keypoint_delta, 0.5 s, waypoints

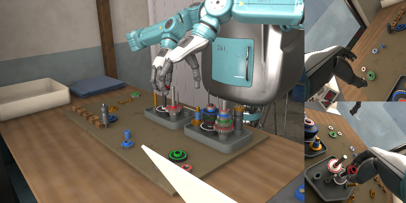R 24 283 935, 0 100 0, -64 0 -77, 33, tips 15 20 124, 24 68 125, 7 69 125. L 65 214 692, 0 100 1, 95 -1 32, 79, tips 15 1 124, 24 -94 125, 6 -94 125. Base. Camera 1227, -2 34 94, 100 6 0

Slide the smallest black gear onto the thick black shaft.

R500511500491501488510501511t501515497i499494498m500493497 L500500500t500500500i500500501m500500500 B500500500
